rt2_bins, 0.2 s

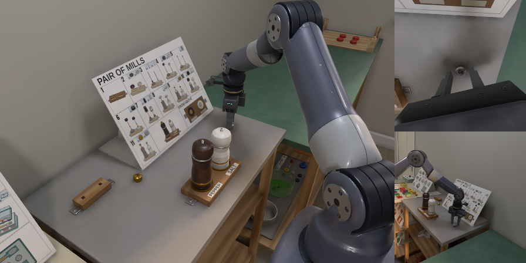R 509 -358 27, -1 0 -100, 34 -94 0, 40. Base. Camera 95 489 648, 45 -68 -58, -83 -55 1

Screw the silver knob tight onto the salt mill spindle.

0 128 128 121 128 128 128 163 128 128 128
